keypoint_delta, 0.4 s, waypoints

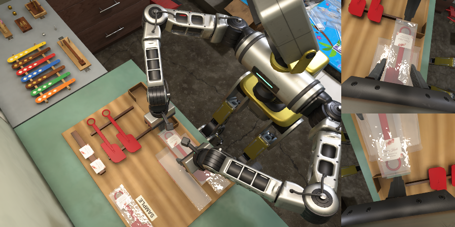R 6 990 452, 9 99 -11, -77 0 -64, 0. L 99 976 337, -32 87 39, 77 0 64, 62. Base. Camera 1065, 4 88 46, 100 -4 0

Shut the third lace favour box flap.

R513506484494502507494502507 L501500500495500497502499504 B500500500
